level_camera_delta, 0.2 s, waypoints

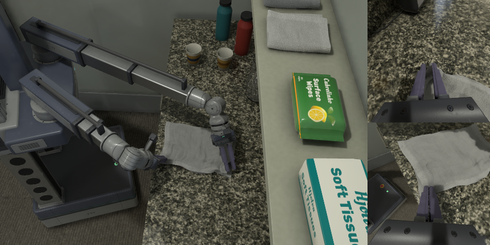R -96 1155 689, 38 80 47, 78 0 -63, 2. L 159 1137 641, 24 73 -64, -94 0 -35, 15. Camera 1174, -1 80 60, 100 1 0

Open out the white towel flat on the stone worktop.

R500495500505500497504 L500494500497500498504
